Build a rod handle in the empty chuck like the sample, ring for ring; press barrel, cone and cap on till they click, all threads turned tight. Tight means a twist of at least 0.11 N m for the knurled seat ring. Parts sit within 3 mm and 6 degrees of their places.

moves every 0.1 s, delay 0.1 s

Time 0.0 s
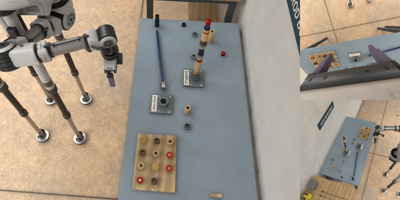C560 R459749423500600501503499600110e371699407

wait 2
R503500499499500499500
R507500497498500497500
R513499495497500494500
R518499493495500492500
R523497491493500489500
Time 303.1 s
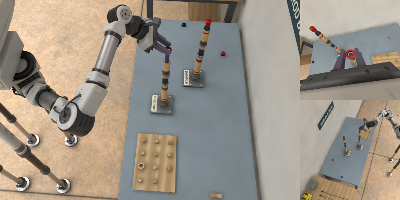C560 R517708420573568497496500400029e441695343

R500508500
R500512500
R500517500
R500525500
R500530501
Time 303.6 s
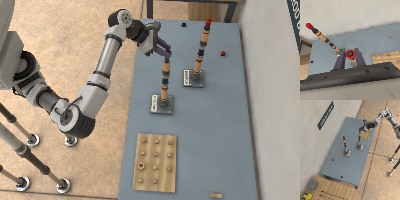C560 R517714420573568497496500400029e442698342

R500527501
R500520500500500500516
R500510500
hold
hold
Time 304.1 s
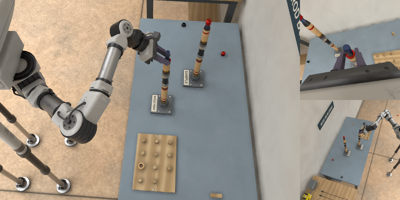C560 R517724420573568497496500400029e442702340

hold
hold
hold
hold
R494497500
R486494500
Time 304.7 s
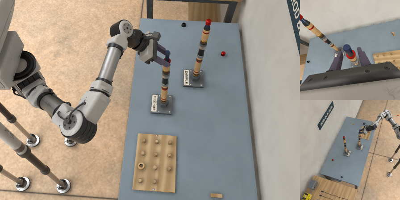C560 R515723421573568497496500400045e442702340

R475490500
R469490499500501500500
R471497494501504500500
R477508486500508501500
R483522476500512501500
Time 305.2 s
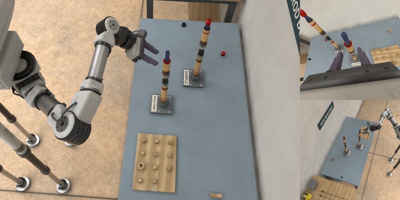C560 R502722417573568492489500401045e437699337

R486532468500516501500
R486538464500518500500
R487539462500519500500
R487540461500519500500
R489540461500519501500e486497490
